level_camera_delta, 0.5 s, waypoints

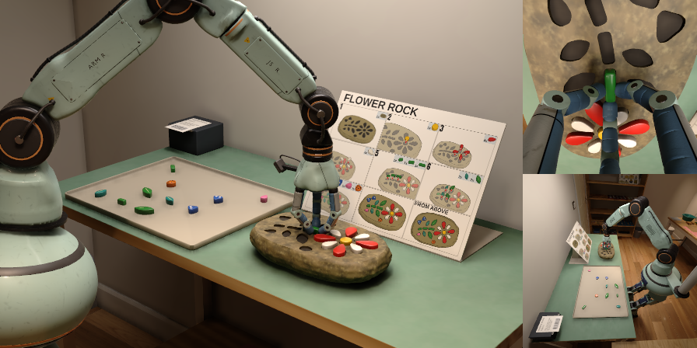R 109 678 1512, 0 100 0, 91 0 42, 13, tips 0 -13 147, 13 7 147, -13 8 147. Base. Camera 753, 0 35 94, 100 0 0

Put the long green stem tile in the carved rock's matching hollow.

R500499500500500500510t500494500i505502500m495503500 B500500500
